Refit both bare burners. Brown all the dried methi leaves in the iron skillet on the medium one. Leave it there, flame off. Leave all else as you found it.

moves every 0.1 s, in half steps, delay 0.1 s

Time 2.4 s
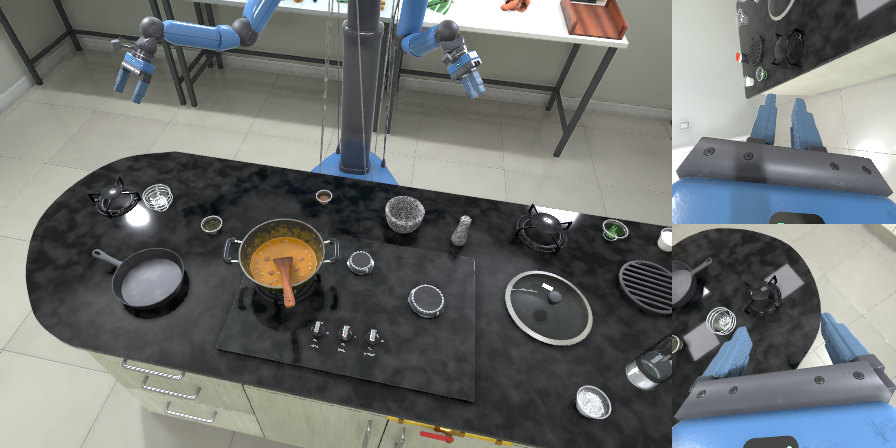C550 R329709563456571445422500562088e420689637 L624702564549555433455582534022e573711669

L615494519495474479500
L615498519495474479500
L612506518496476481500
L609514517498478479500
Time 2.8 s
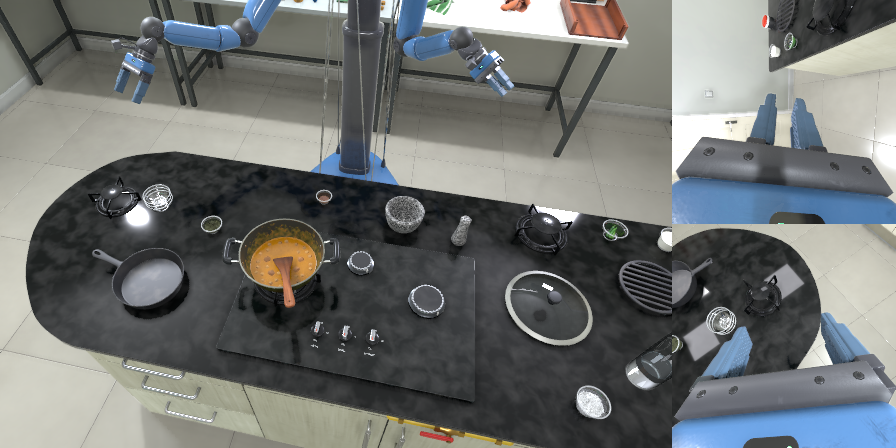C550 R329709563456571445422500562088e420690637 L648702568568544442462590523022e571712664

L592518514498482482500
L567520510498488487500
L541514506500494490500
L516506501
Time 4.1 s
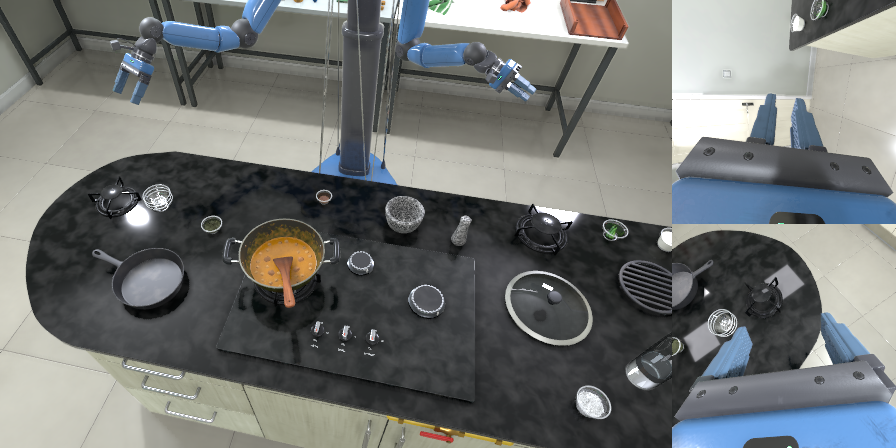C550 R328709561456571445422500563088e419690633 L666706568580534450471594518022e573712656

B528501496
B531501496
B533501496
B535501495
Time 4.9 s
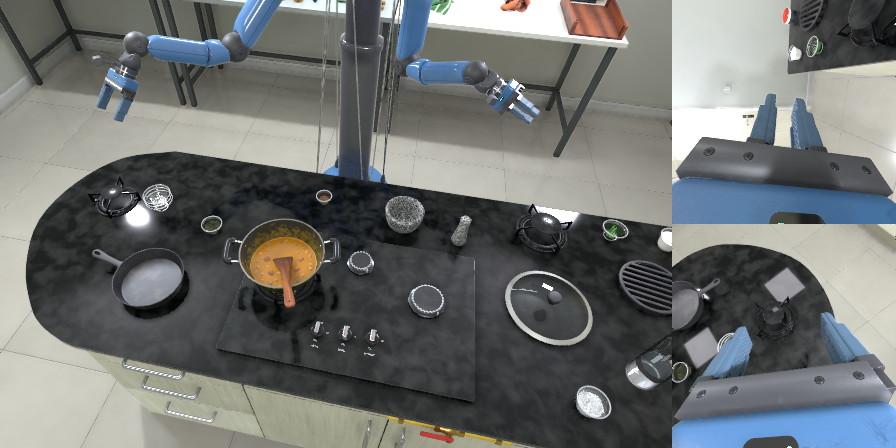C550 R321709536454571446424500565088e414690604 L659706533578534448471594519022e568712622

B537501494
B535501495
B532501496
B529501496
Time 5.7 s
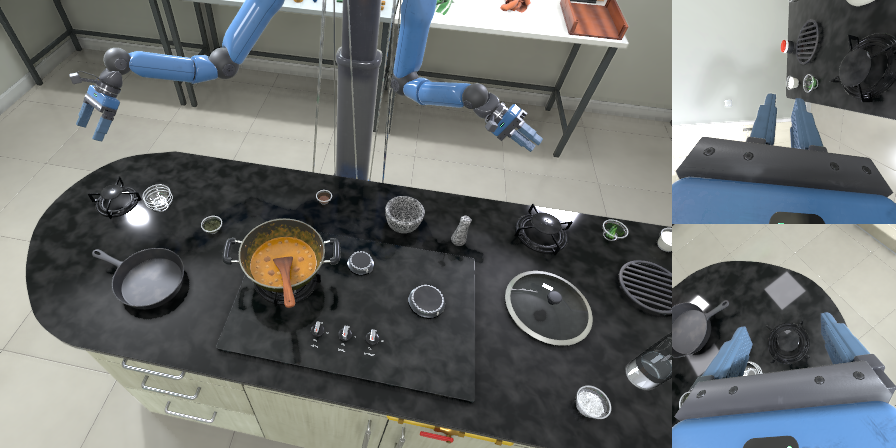C550 R314709515453571448426500567088e410690583 L652706504577534446472594520022e564712597

L499498503 B509501498
hold
hold
hold
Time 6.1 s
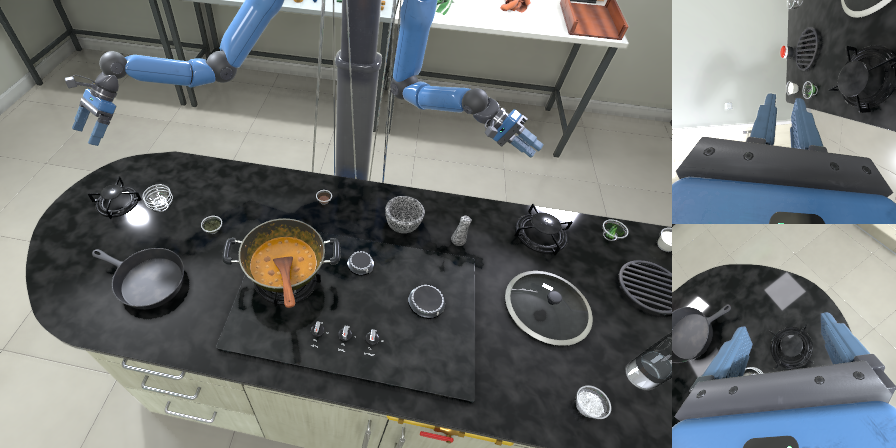C550 R313709511452571448426500567088e409690580 L651706498577534446472594520022e563712593

hold
hold
hold
hold
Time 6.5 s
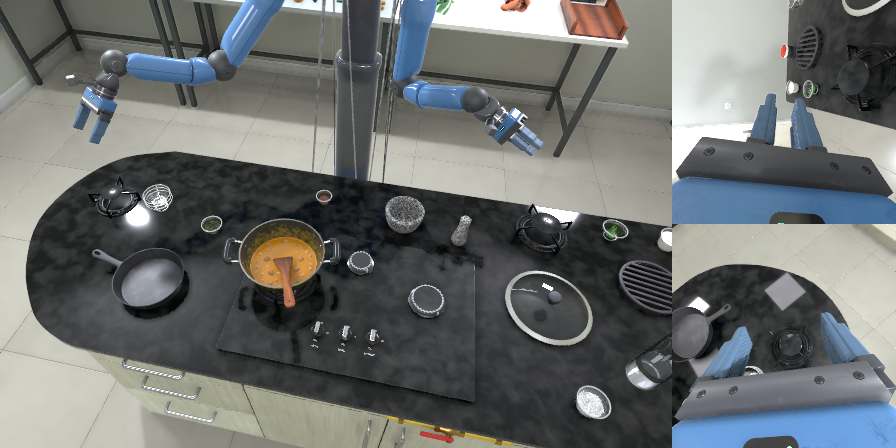C550 R314709512452571448426500567088e409690580 L651706500577534446472594520022e563712593

hold
hold
hold
R501500502 L501502502
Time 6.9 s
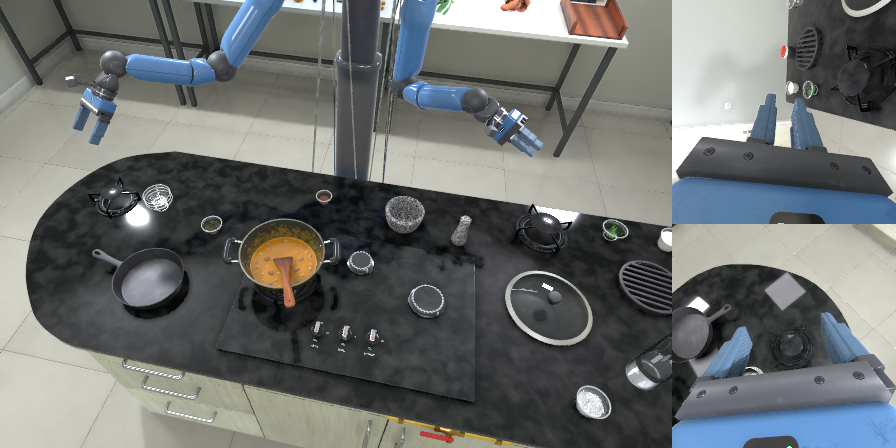C550 R313709512452571448426500567088e409690580 L651706499577534446472594520022e563712593

R500510500e500510500 L500510500e500510500
R499522498e500524500 L499522498e500524500
R500534500e500536500 L499534498e500536500
R500544500e500542500 L500544500e498540501
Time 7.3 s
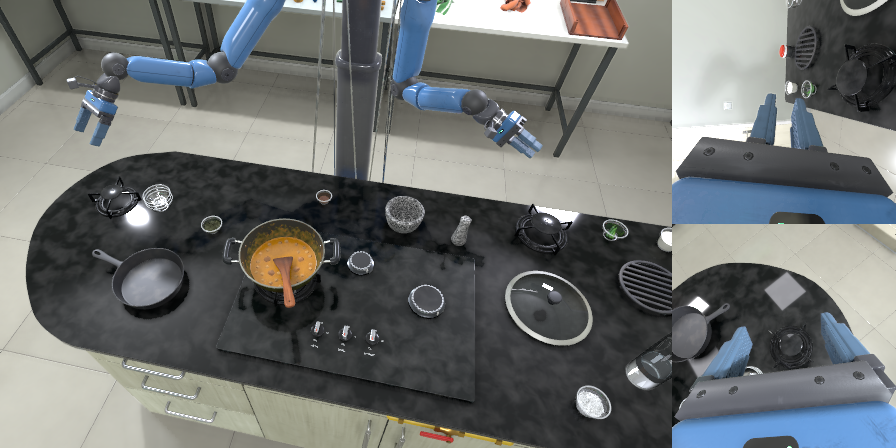C550 R314712512452571448426500567088e409692580 L651708499577534446472594520022e563715593

R500554500e503544501 L501554502e498542504
R500548500e501544502 L501548502e498542501
R500540500e500542500 L500540500e500542500
R500540500e500542500 L500542500e500542500
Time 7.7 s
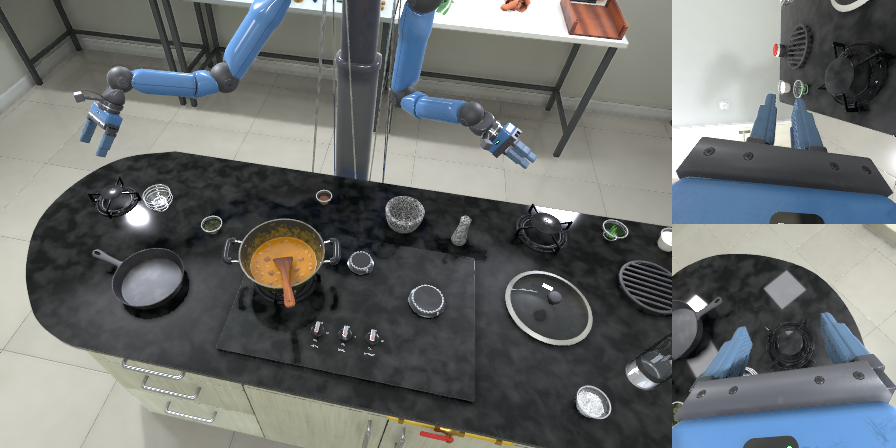C550 R314723512453571448426500567088e409701580 L651719499577534446472594520022e563724593

R500542500e500542500 L500544500e500542500
R500540500e500542500 L500542500e500542500
R500538500e500540500 L500538500e500542500
R500540500e500540500 L500540500e500540500
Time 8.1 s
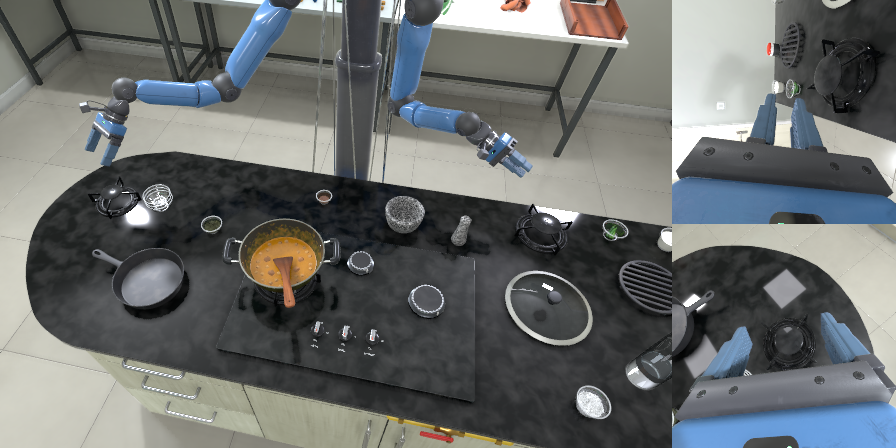C550 R313733512452571448426500567088e409713580 L651730499577534446472594520022e563735593

R500538500e500540500 L500538500e500540500
R501538502e500540500 L500538500e500540500
R500538500e500540500 L500538500e500540500
R500536500e500540500 L500536500e502540499
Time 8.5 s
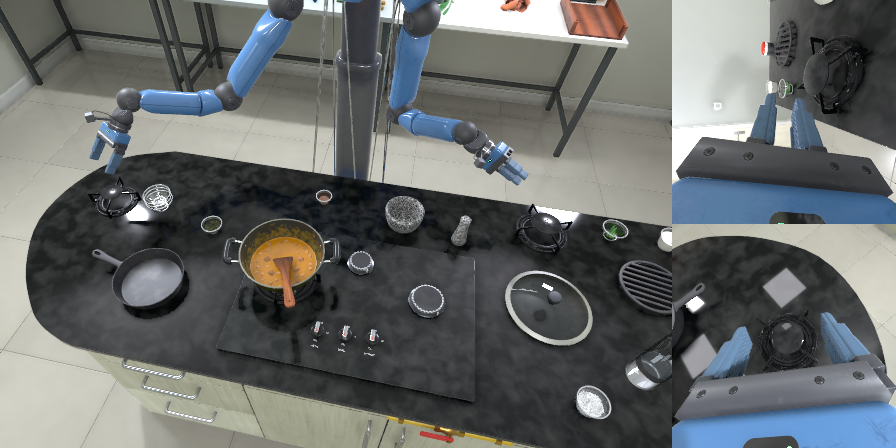C550 R314742512452571448426500567088e409722580 L651738499577534446472594520022e563744593

R500526500e497538499 L500528500e502540496
R500514500e497526499 L500516500e502528496
L501504502
hold
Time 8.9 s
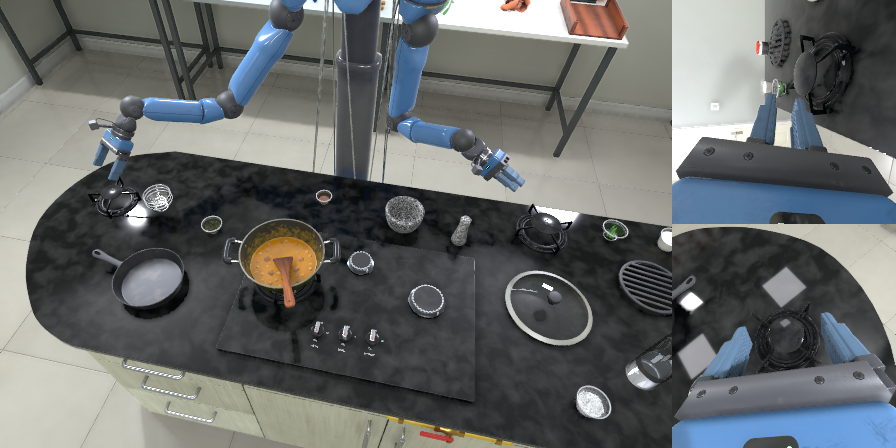C550 R313747512452571448426500567088e409727580 L651743499577534446472594520022e563750593

R501502502
hold
hold
R502518499
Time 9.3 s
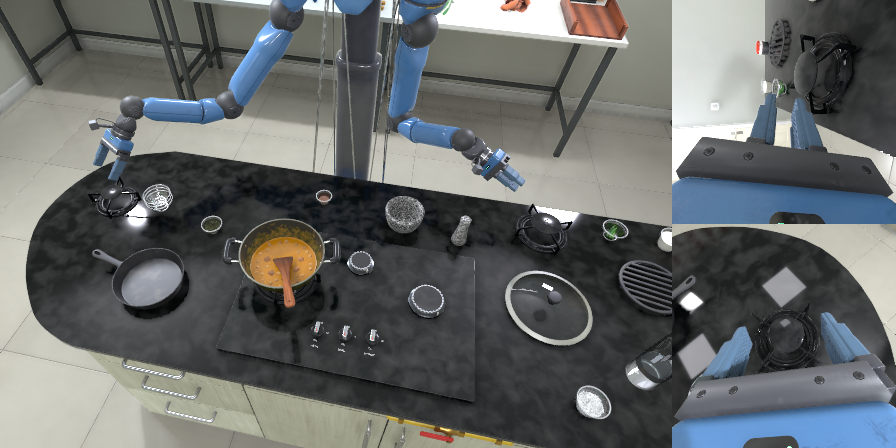C550 R314746512452571448426500567088e409727580 L651743499577534446472594520022e563750593

R506534498
R506536498500498500500
R503528498
R502518499 L500500500
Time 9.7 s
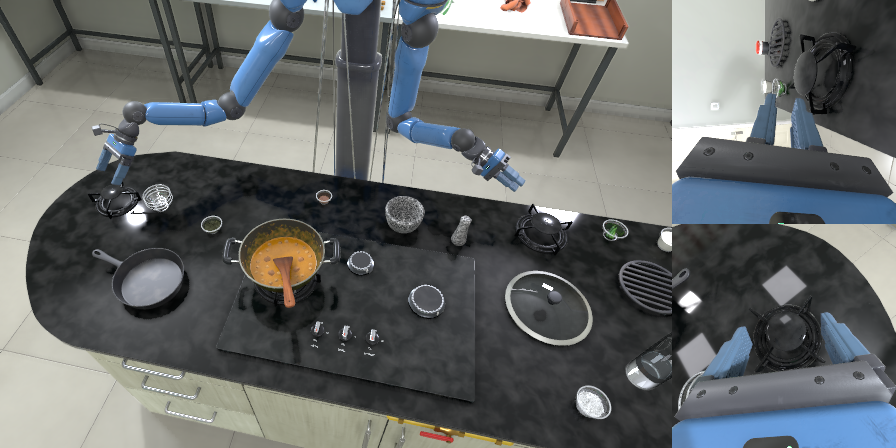C550 R314753512453571447425500567088e410729580 L651743499577534446472594520022e563750593

hold
hold
hold
R501522497
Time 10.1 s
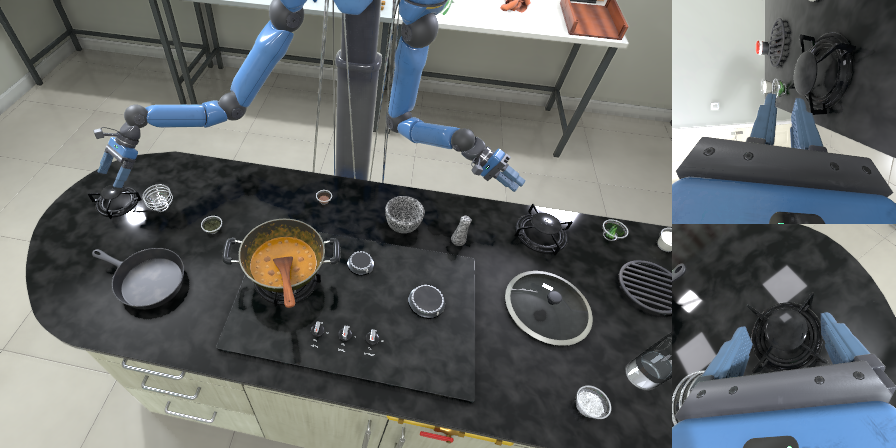C550 R314754511453571447425500567088e411729580 L651743499577534446472594520022e563750593

R498546494
R495552489
R490544485
R486530483
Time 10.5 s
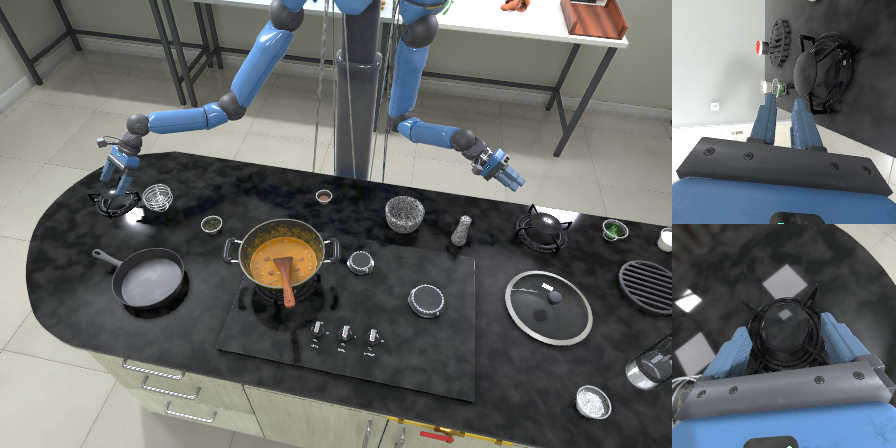C550 R314763510453571447425500567088e411729580 L651743499577534446472594520022e563750593

R483516482
R489504488
R498500497
hold
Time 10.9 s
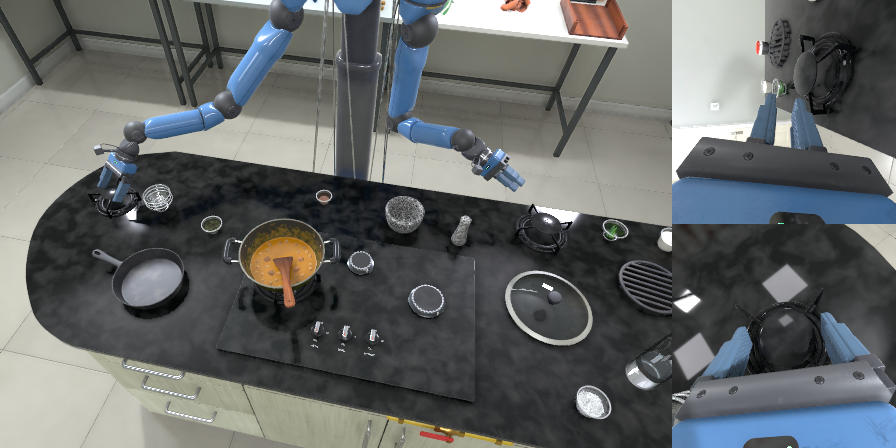C550 R311767506453571447425500567088e408725578 L651743499577534446472594520022e563750593

hold
R501498502499500498471
hold
R500500500
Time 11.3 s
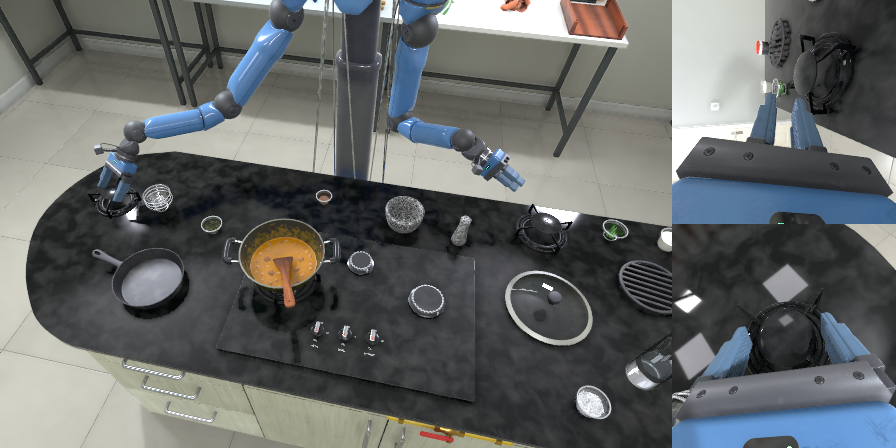C550 R311766507453571447425501567079e408726578 L651743499577534446472594520022e563750593

hold
R500500500
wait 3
R500476500 L513508491
R500454500 L527518479
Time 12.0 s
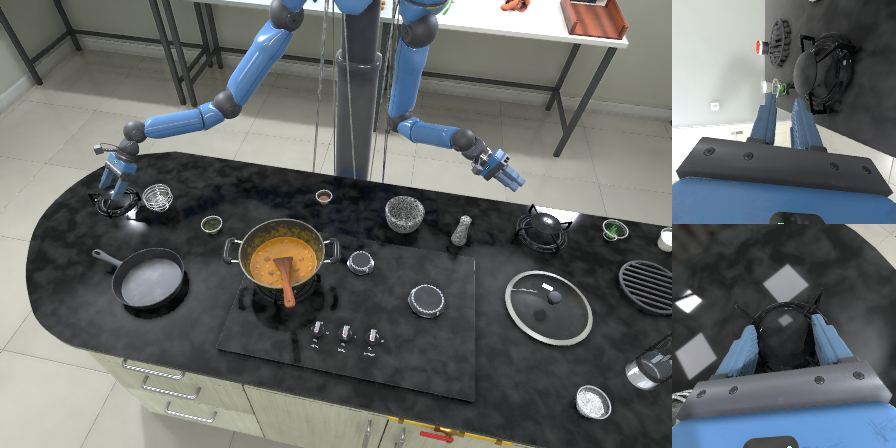C550 R311766507453571447425501567067e408725578 L651743499577534446472594520022e563750593

R500446500 L540526470
R500452500 L547532466500498500500
R500470500 L541526472
L528518481
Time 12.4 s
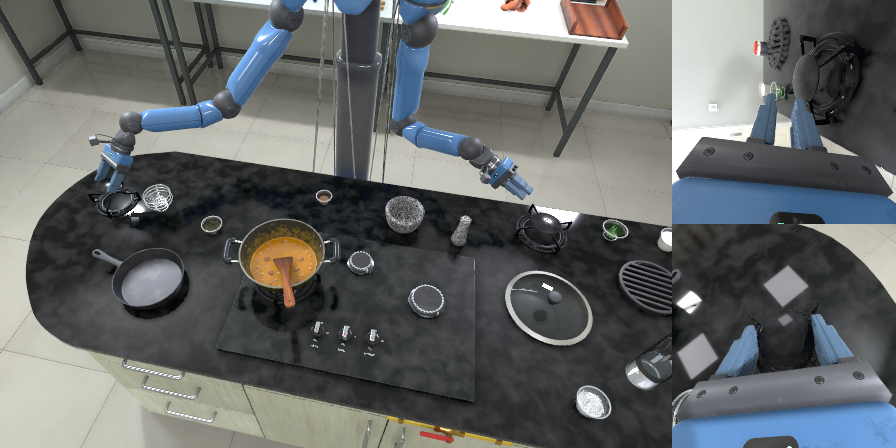C550 R311756507453571447425501567067e407725577 L659749493577534446472594520022e568750586

L512508489
hold
L498498501
hold
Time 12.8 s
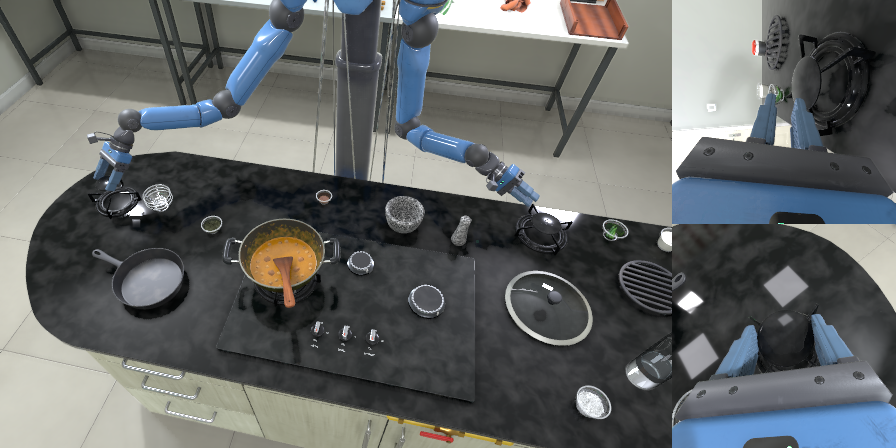C550 R311755507453571447425501567067e407725577 L663751490577534446472594519022e570750583

L500502500
L503518498
L507534495
L508540494
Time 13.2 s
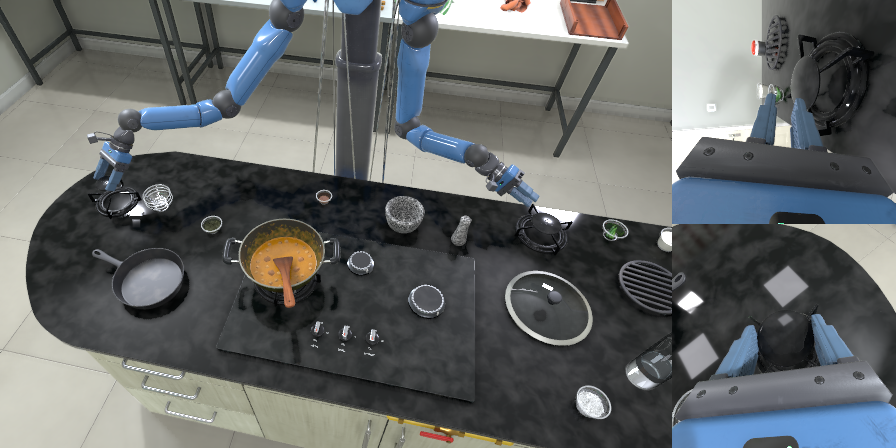C550 R311755507453571447425501567067e407725577 L663754490577534446472594520022e570750583

L507540493
L510538490
L515532490
L518524488
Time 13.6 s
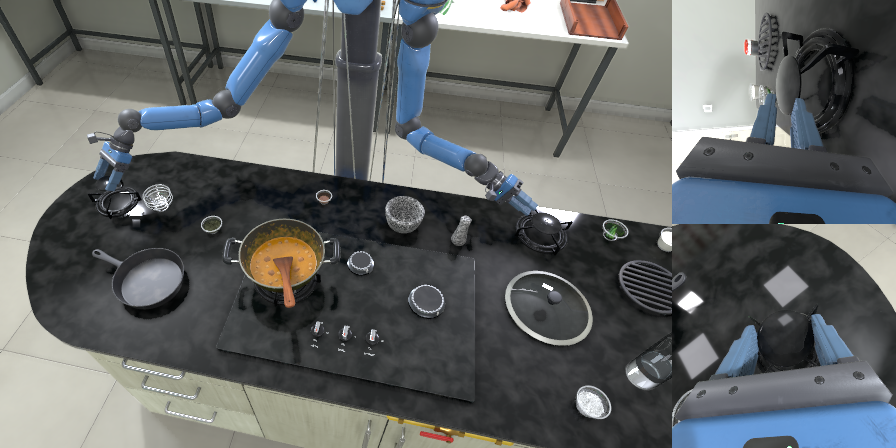C550 R311755507453571447425501567067e407725577 L665761488577534446472594520022e571750583

L520516486
L520510486
L516508489
L510504493
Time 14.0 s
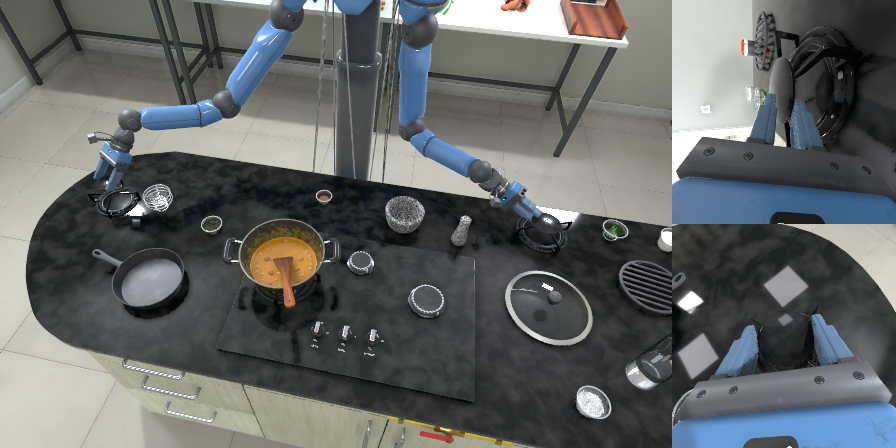C550 R311755507453571447425501567067e407725577 L669765485577534446472594520022e574749579

hold
hold
hold
L500488500500502500478
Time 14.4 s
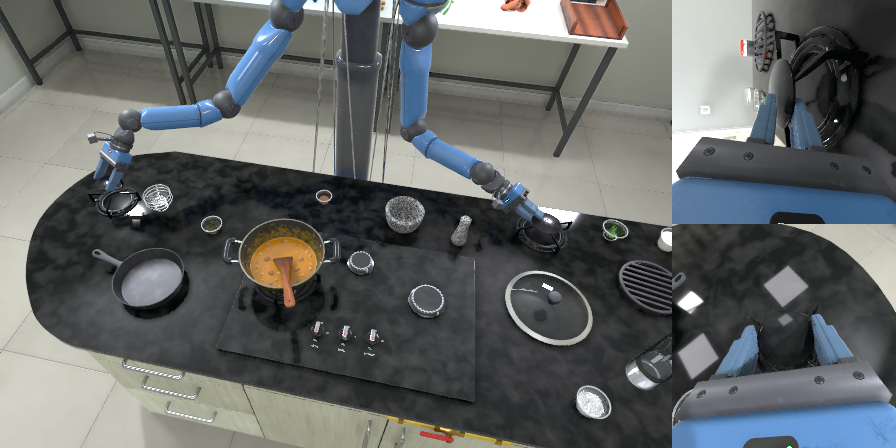C550 R311755507453571447425501567067e407725577 L671766485577534446472594520022e575749578

L502476499
L503472498
L503474498
L501492502
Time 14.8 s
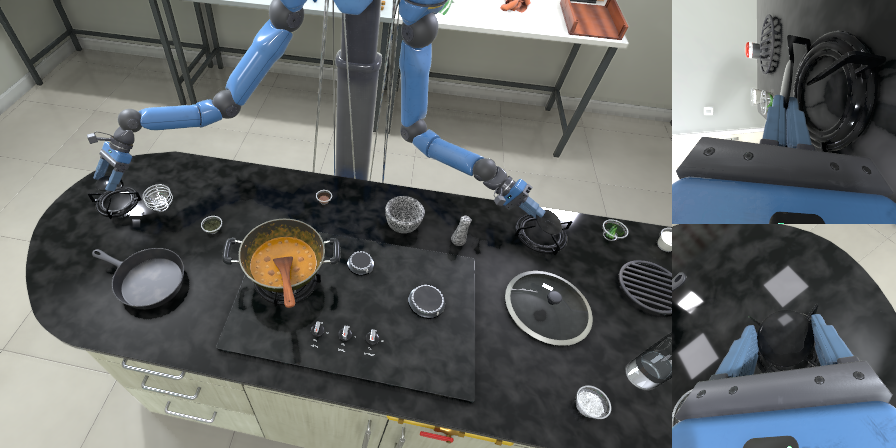C550 R311755507453571447425501567067e407725577 L671761484577534446473594520004e575749577

hold
hold
hold
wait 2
L500496500
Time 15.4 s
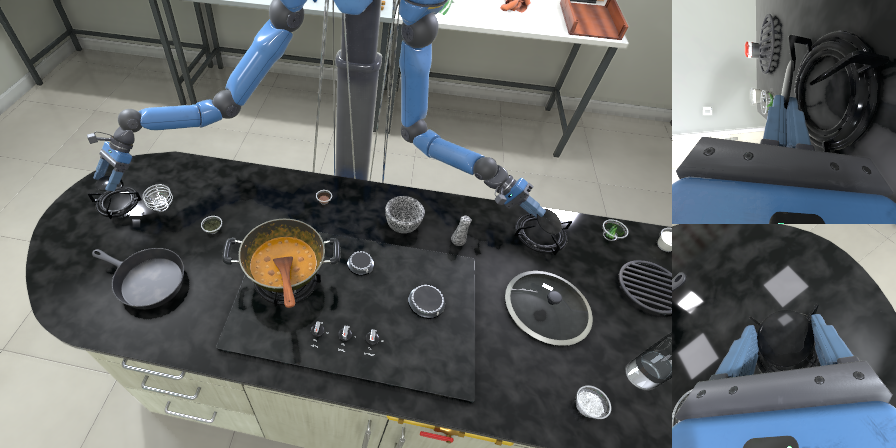C550 R311755507453571447425501567067e407725577 L671760484577534446472594520004e575749577

hold
hold
hold
R525494497500494500500 L500474500
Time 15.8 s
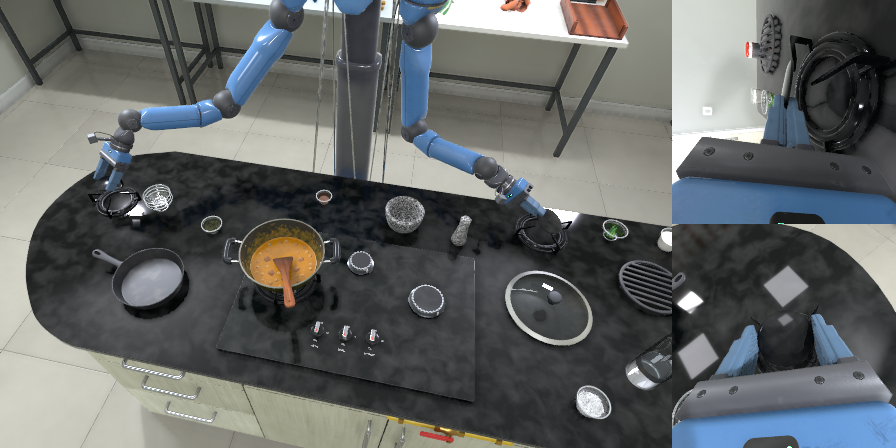C550 R311755507453571447425501567067e407725577 L671760484577534446472594520004e576749577

R553490495500490500500 L493450500500502500500
R578486493500486500500 L464444490500510500500
R593482490500484500500 L434448482500520500500
R601478489500482500500 L411454476499530498500
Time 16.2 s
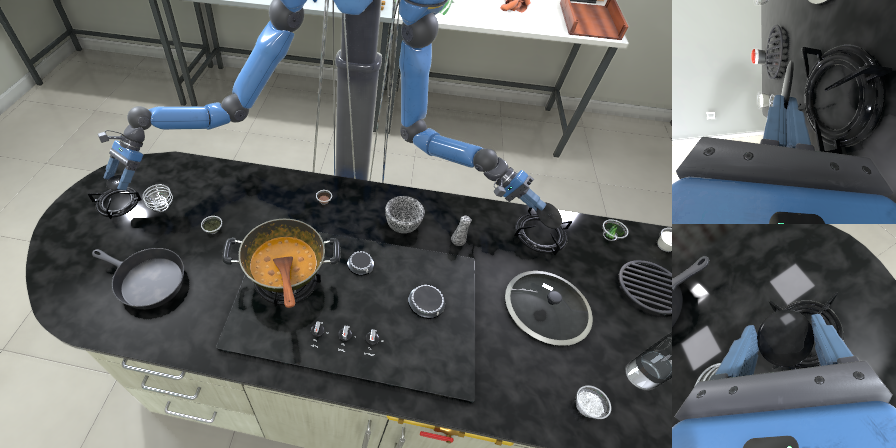C550 R324753505458571444420500560067e413730579 L666750483574535442473594522004e575749577

R601478489500480500500 L397462474499534498500
R601476489500478500500 L391468473500536500500
R601474489500478500500 L390470471498538501500
R601478489499478498500 L390472471498538501500
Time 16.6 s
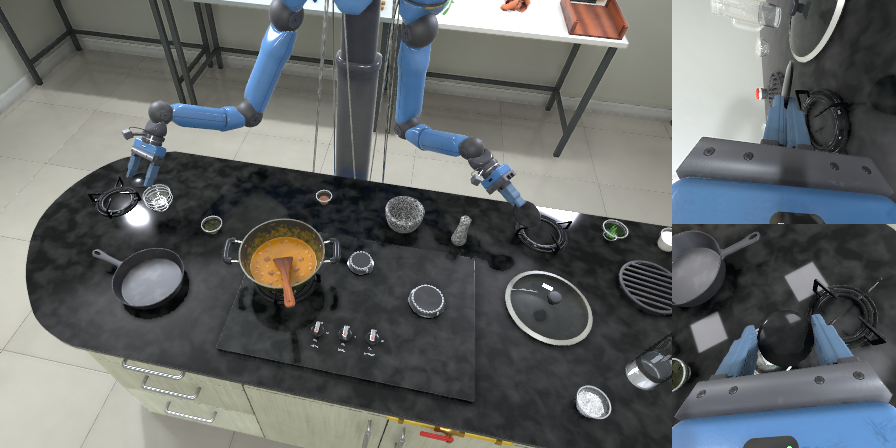C550 R346748503466571438412500548067e424738582 L643742477557535425479594528004e570750583

R603484488499478498500 L389474472500538500500
R603494488500476500500 L390476474500538500500
R603508488500474500500 L391478475500538500500
R588536491499478498500 L391480475498538501500
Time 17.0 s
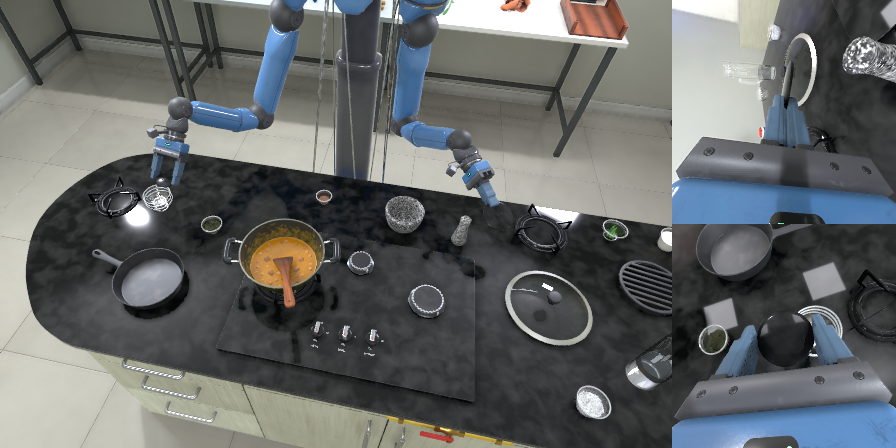C550 R368745501477571433405500532067e434742585 L619737471534535413487594532004e567750587

R570558493499480498500 L391480475498540501500
R550558495500484500500 L391482475500540500500
R529544497500490500500 L392482477500538500500
R513524498 L392484477498538501500
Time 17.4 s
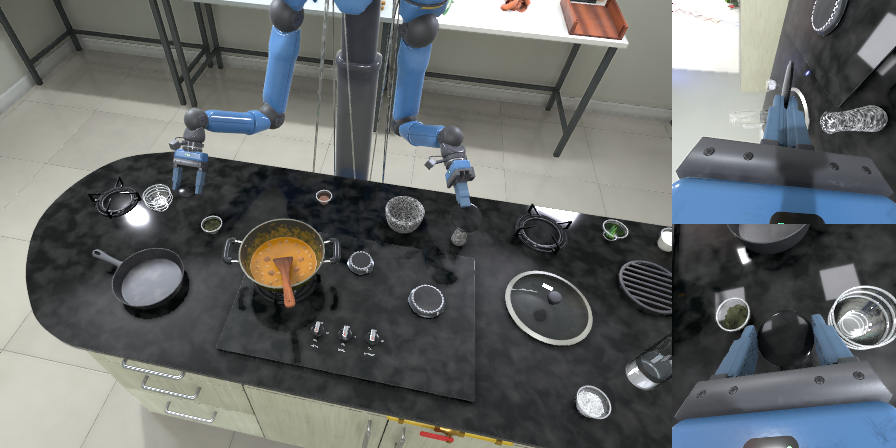C550 R382756499486571431402500520067e443746591 L596733466508535407497594535004e567750587

L392486477498538501500
L390488478500540500500
L392488480500540500500
L390490481500538500500
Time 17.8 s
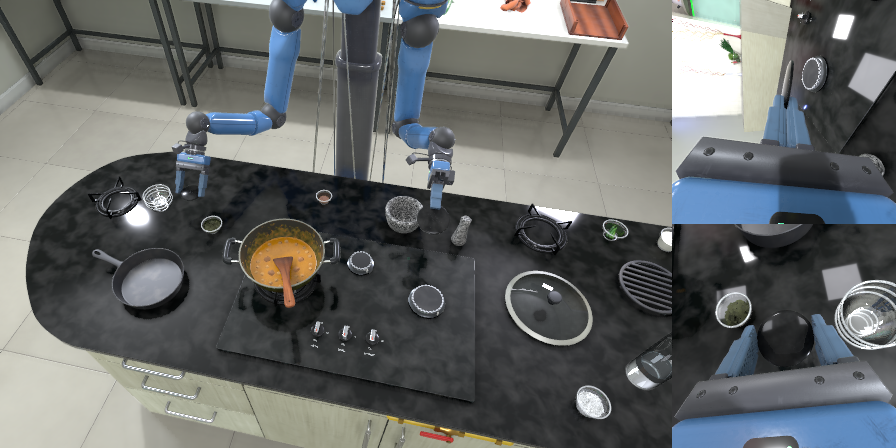C550 R383758499487571430402500519067e444747592 L572730461481534408507594534004e568750583

L389492479498538501500
L390494481498538501500
L394496483500536500500
L412498485500530500500
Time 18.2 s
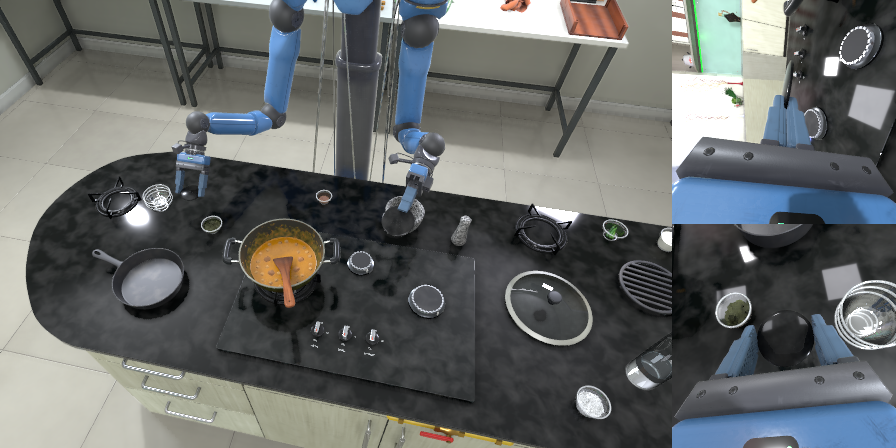C550 R383758499487571430402500519067e444747592 L548728457456534417516594530004e569749575

L437500490501522502500
L468500495
R501498502
hold
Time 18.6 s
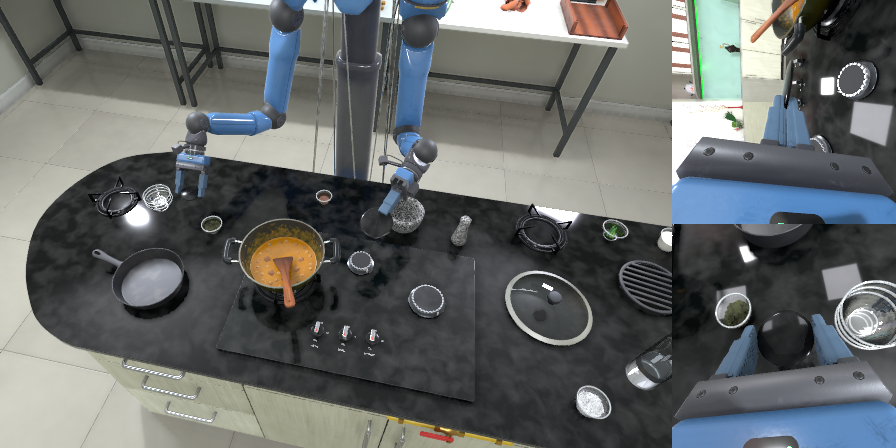C550 R383758499487571430402500519067e444747592 L536728455445534424520594528004e568748569

hold
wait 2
L500500500
L502500499
hold
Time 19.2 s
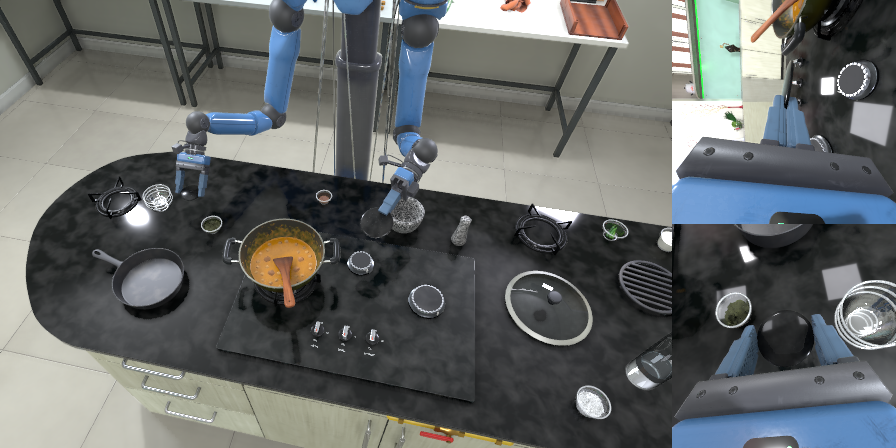C550 R383758499487571430402500519067e444747592 L537728455446534423520594528004e568748569

L500500500
hold
hold
B500502500
B500508500
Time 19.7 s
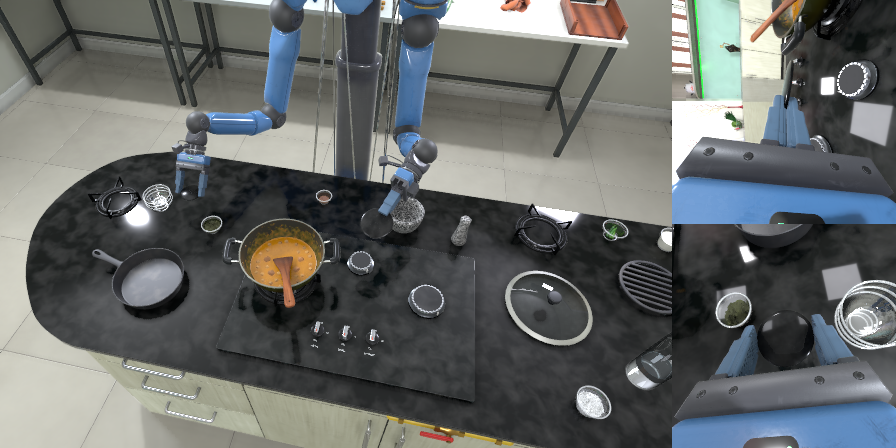C550 R383758499487571430402500519067e444747592 L537729454446534423520594528004e568748569

L503498501498502501500 B500517500
B500526501
B499535501
L507500500500500500500 B499542501
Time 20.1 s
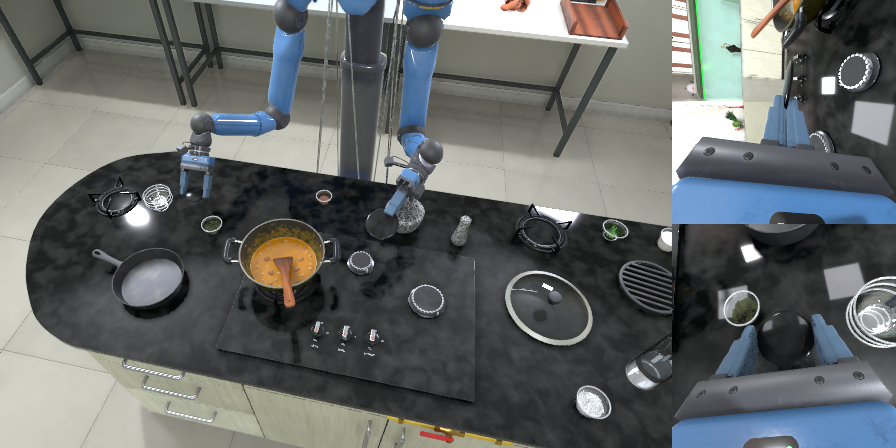C550 R389759498487571430402501519067e451747590 L542728453445534424520594528004e574748567

B499548501
B499553502
B499557502
B499560502
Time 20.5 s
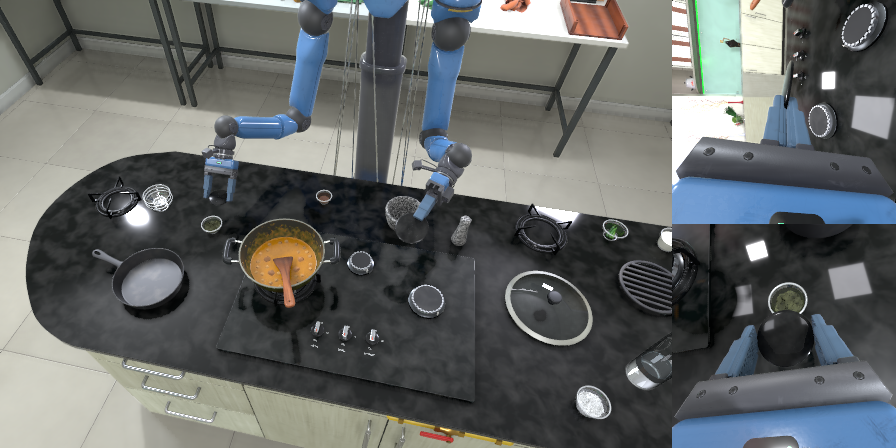C550 R413758493487571430402500518067e477747585 L567728449446534423520594528004e601748563

B498561502
B498561502
B499561501
L498498501 B499559501
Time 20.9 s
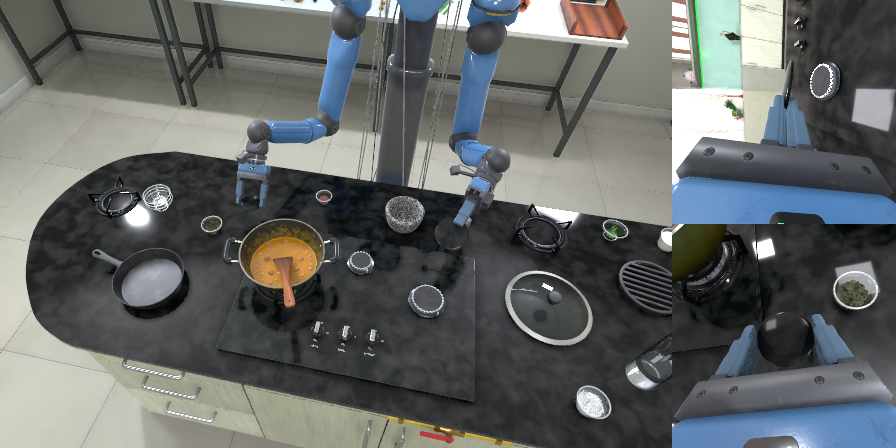C550 R438758488488571430402500518067e498747581 L592728445446534423520594528004e621748560

B499555502
B499550502
B499545501
B499538501
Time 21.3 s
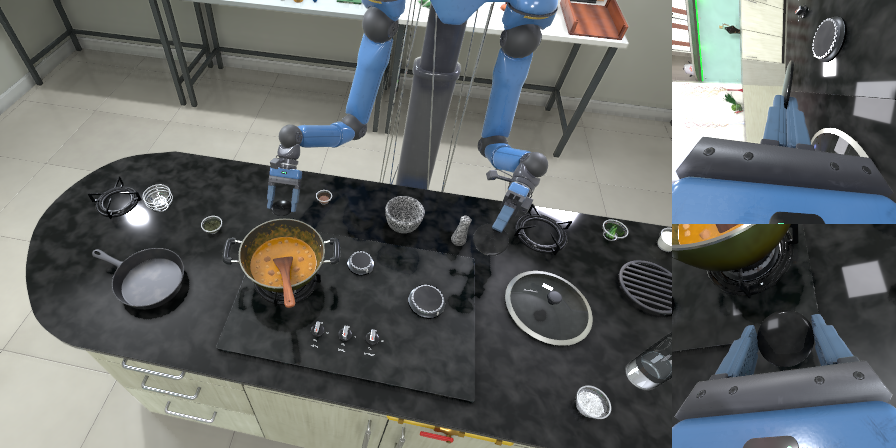C550 R465758483488571430401500517067e527747576 L620729440446534423519594528004e651748555

B499530501
B500522501
B500513500
hold
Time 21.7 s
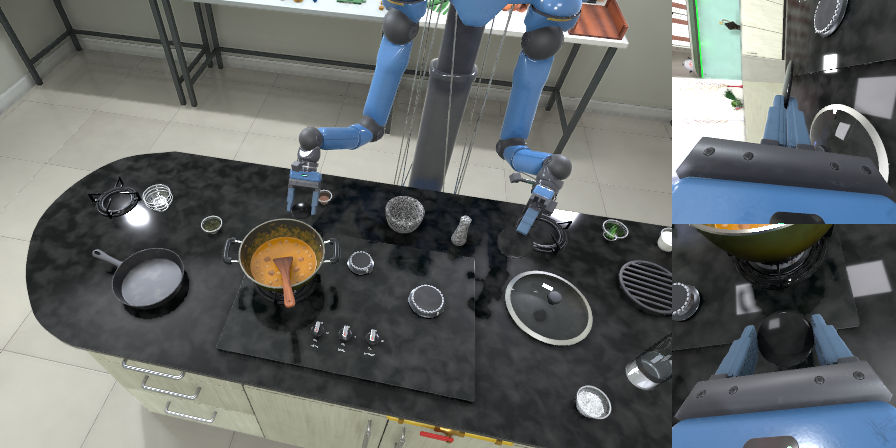C550 R478758480488570430401500517067e537747574 L632728438446534423519594528004e661748553

hold
hold
hold
hold
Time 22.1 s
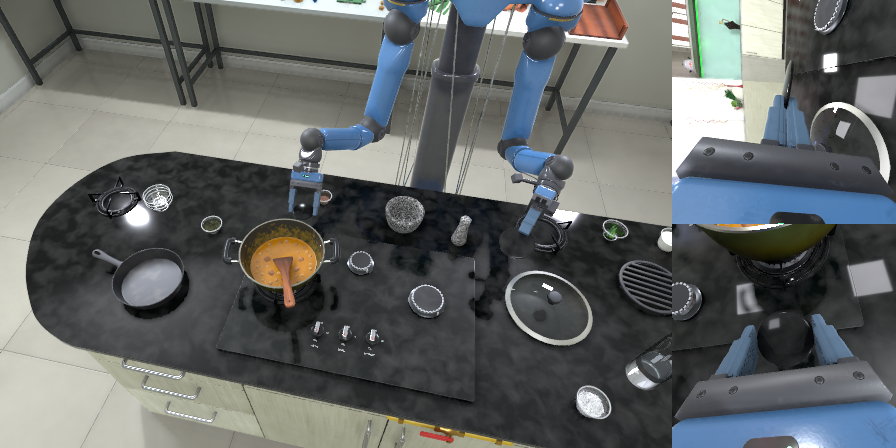C550 R477759480488571430401500517067e537747574 L631728438447534423520594528004e661748553

hold
hold
hold
hold
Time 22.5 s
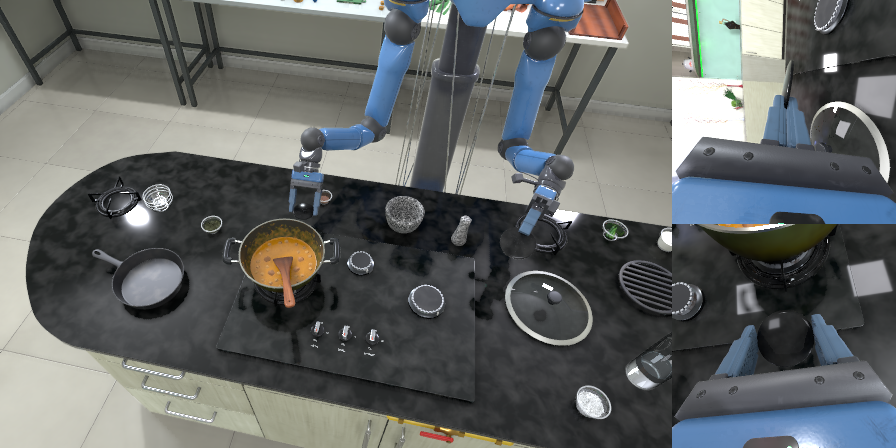C550 R478758480488571430401500517067e537747574 L632728438446534423519594528004e661748553

L475510493500504500500
L453524484500510500500
L433536476500514500500
L418542472500514500500
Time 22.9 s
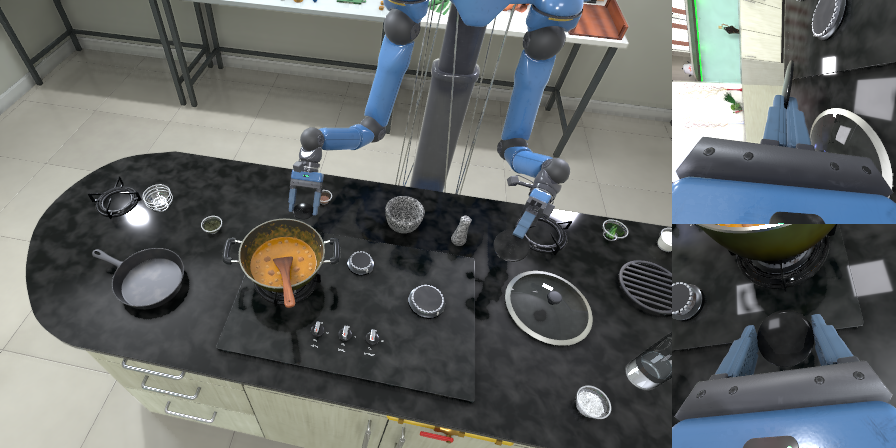C550 R477758481488570430401500517067e537747574 L627731437444534425521594527004e660748552

L409546470500514500500
L409546470498516501500
L409546470500516500500
L412546471500514500500
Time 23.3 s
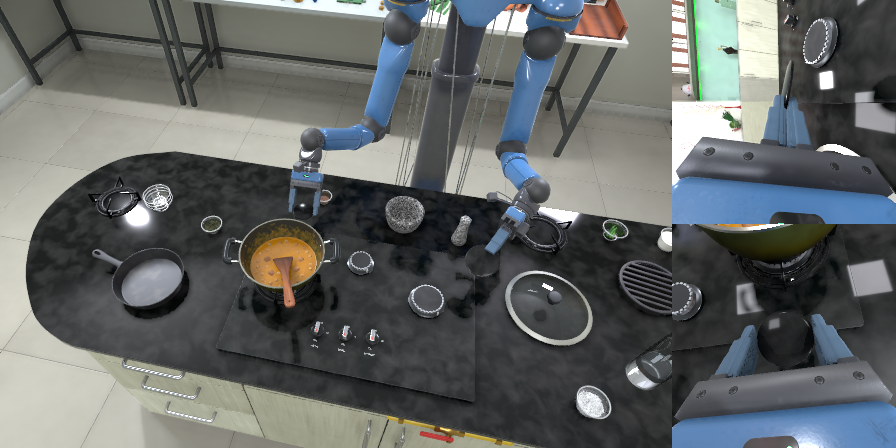C550 R477758480488571430401500517067e537747574 L608741430436534432523594525004e656746545

L412546471500514500500
L415544471500512500500
L433534476500508500500
L453524484500506500500
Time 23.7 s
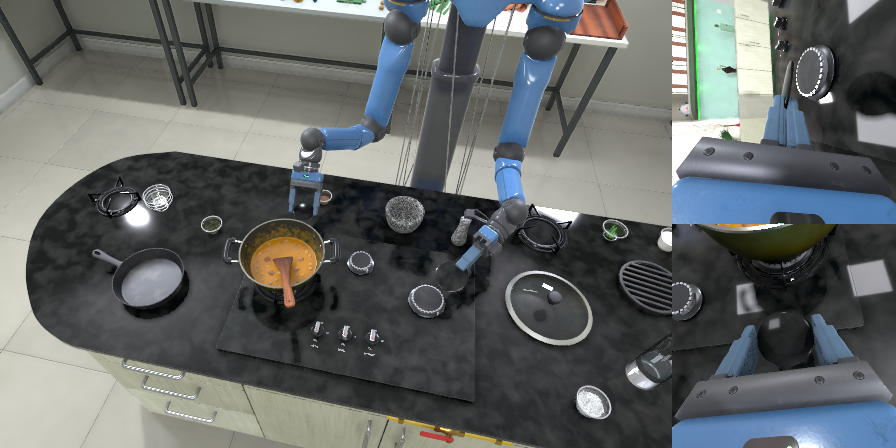C550 R478758480488571430401500517067e537747574 L588751423429534439526594522004e650742536

L477510494
L494502499
hold
hold
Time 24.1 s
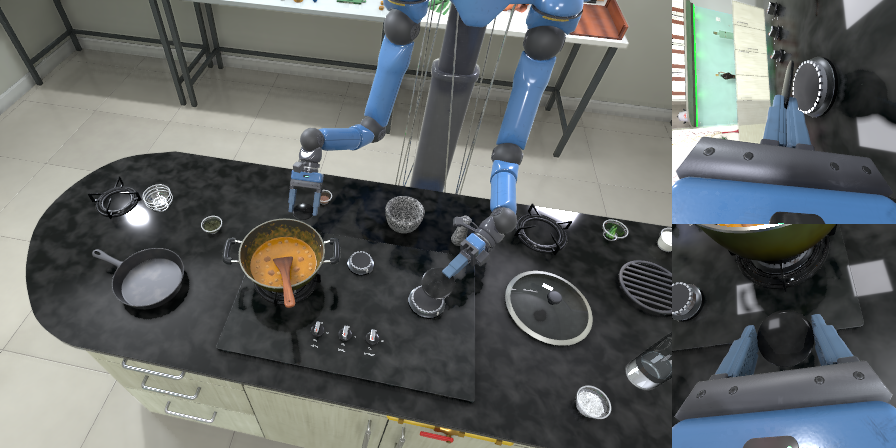C550 R477758480488571430401500517067e537747574 L582755421427535441527594522004e648740532

hold
hold
L495508496
L492518491498502501500
L490524490
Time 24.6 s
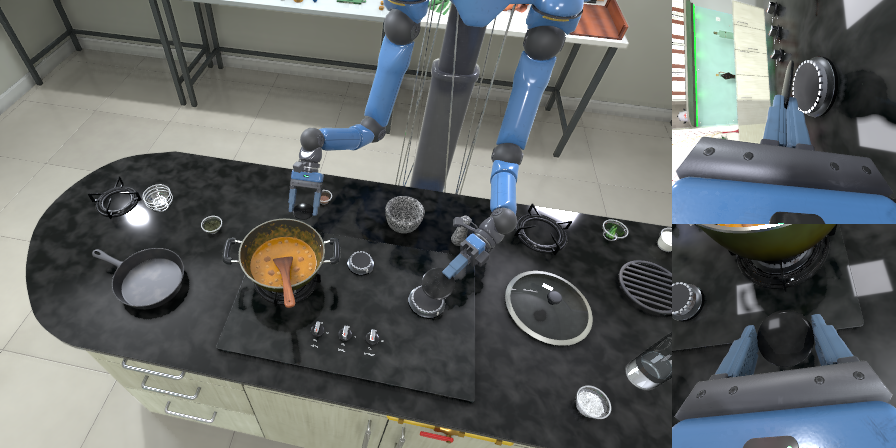C550 R477758480488571430401500517067e537747574 L581756420427534441527594522004e648740532

L493524493
L495518496
L497514499
hold
